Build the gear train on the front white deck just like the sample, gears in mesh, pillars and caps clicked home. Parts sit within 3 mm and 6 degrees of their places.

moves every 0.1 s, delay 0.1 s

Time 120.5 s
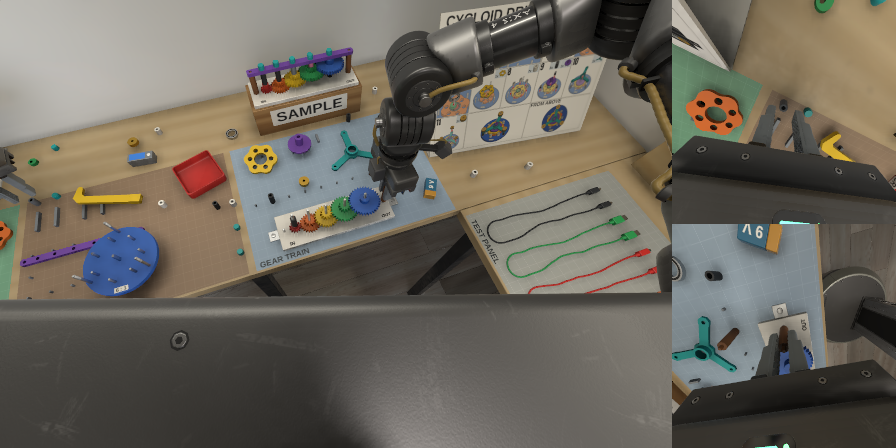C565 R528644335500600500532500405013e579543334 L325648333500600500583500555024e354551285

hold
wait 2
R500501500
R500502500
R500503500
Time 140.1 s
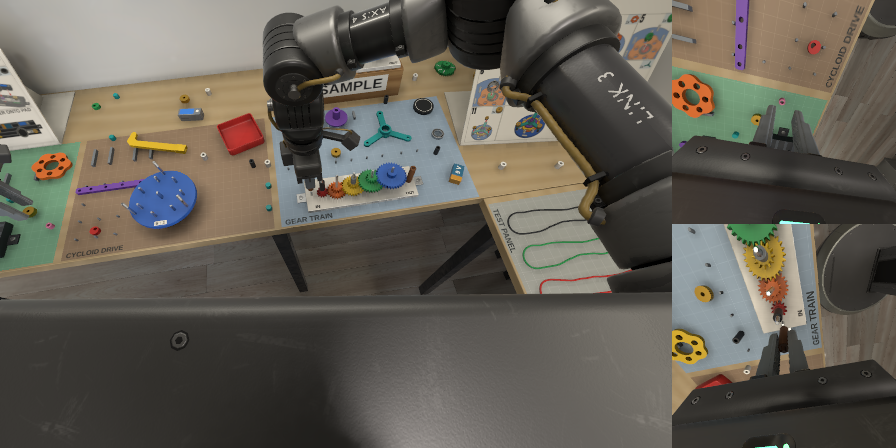C565 R486640339500600500517501401013e541544332 L340642319500600500517500402024e346545264

L498529500
L501518500
L501508500
L501504500
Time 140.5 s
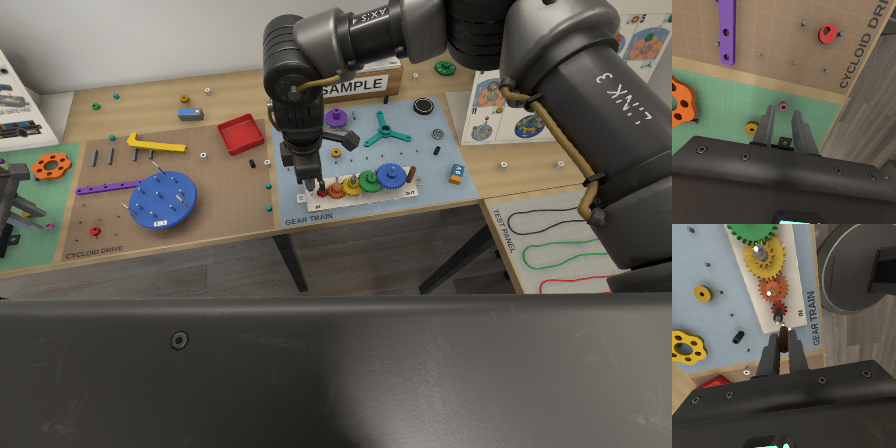C565 R486640339500600500517500401013e541544331 L339650318500600500517500402024e346548266

L501502501500500500500
hold
hold
hold
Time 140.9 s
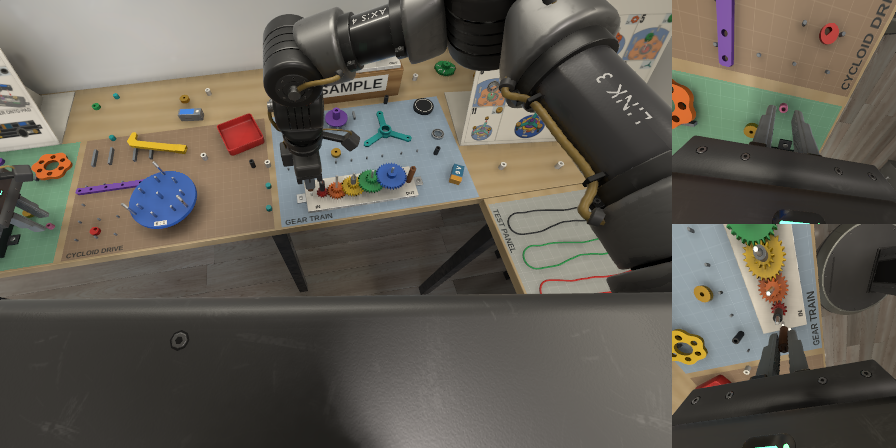C565 R486640339500600500517500401013e541544331 L339651318500600500517500401024e346549267

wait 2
R501503501
R502507502
R502510502
R501511501
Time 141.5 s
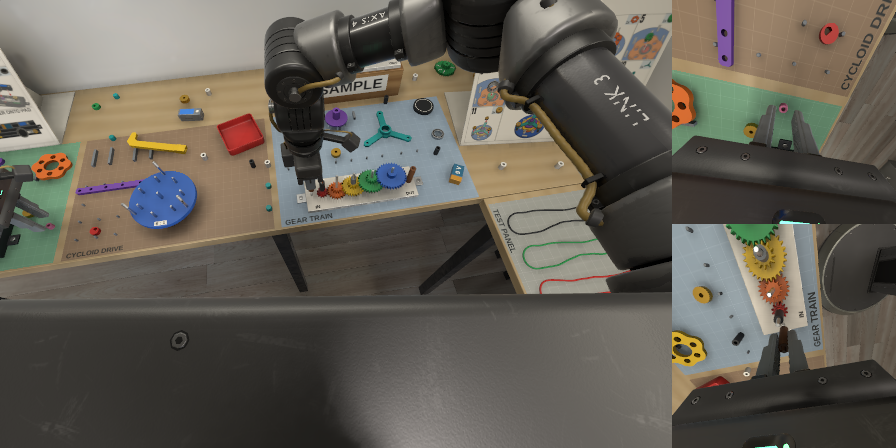C565 R487642339500600500517500401013e541545331 L339651318500600500517500402024e346549267

R500509500
R500507500
R500505500
R500504500
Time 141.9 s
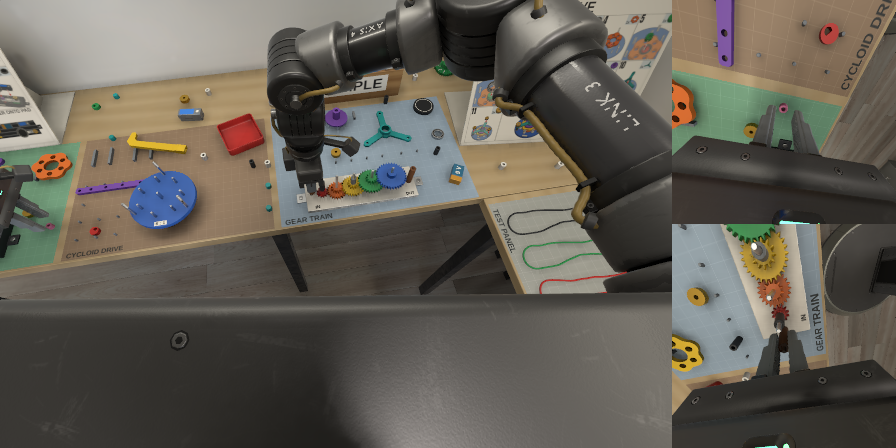C565 R487645340500600500517500401013e540547331 L339651318500600500517500402024e346549267

R500505499
R500506499 L500500500
R500509499
R500511499
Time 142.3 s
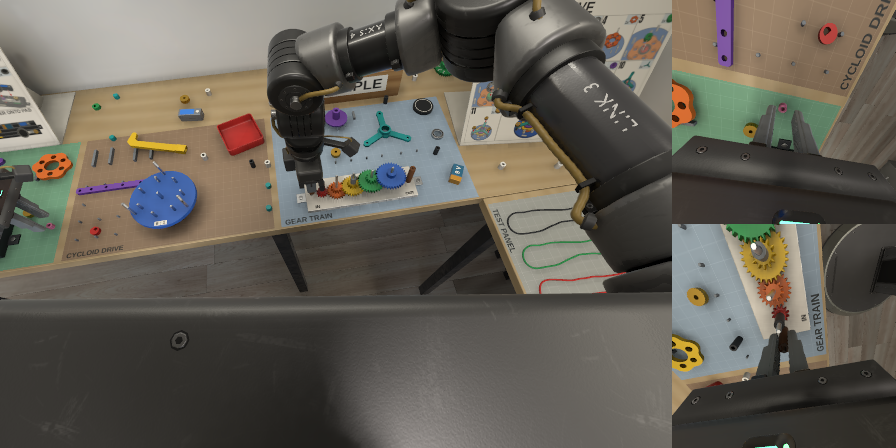C565 R486645340500600501517501401013e540548332 L339651319500600500517500402024e346549267

R500514499
R500516499
R500517500
R500519500 L499502502
